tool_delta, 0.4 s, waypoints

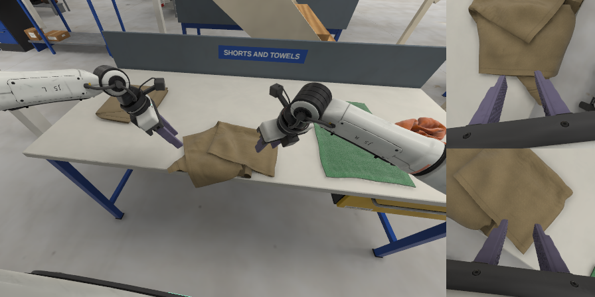R 142 446 402, -11 92 39, 95 -2 32, 46. L -163 446 438, 36 92 18, 43 1 -90, 50. Base. Head 9 49. Camera 1366, 0 75 66, 100 0 0

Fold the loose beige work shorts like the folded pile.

R475468511489510522500 L456515503504510490503 B500500500
